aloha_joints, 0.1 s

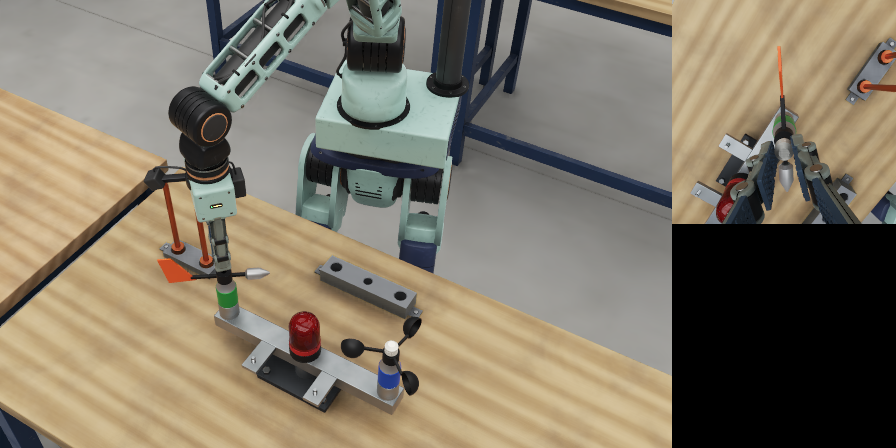R joints -10 30 -36 96 20 60 26, 513 -148 225, 0 0 -100, -85 -52 0, 19. Torso joints 429. Base. Camera 1316 259 1173, -68 -18 -71, -25 97 0
[-0.167, 0.531, -0.626, 1.672, 0.347, 1.052, 0.451, 0.14, 0.429, 0.000, 0.000, 0.000]

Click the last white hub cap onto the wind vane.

[-0.165, 0.536, -0.624, 1.676, 0.351, 1.043, 0.448, 0.06, 0.429, 0.000, 0.000, 0.000]
